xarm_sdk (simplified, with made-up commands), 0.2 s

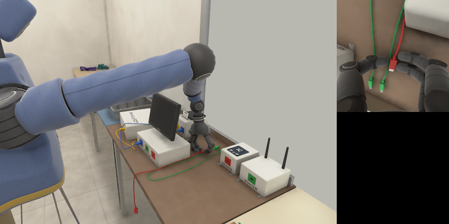R 851 -139 7, 1 -23 -97, -20 95 -22, 21, tips 0 -23 159, 15 21 160, -15 20 159. Base. Camera 159 -929 658, 48 80 -37, 86 -52 0
arm.set_servo_cartesian([850.6, -139.4, 6.7, -167.1, -2.0, -168.7])
arm.set_gripper_position(117)
arm.move_thumb(0.0, -22.6, 158.7)
arm.move_index(15.2, 21.2, 159.8)
arm.move_middle(-15.2, 20.4, 159.3)
base.move(0.0, 0.0, 0.0)

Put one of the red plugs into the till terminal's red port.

arm.set_servo_cartesian([850.8, -139.4, 5.8, -167.0, -2.1, -168.8])
arm.set_gripper_position(59)
arm.move_thumb(0.0, -16.6, 158.7)
arm.move_index(15.2, 16.2, 159.8)
arm.move_middle(-15.2, 16.4, 160.3)
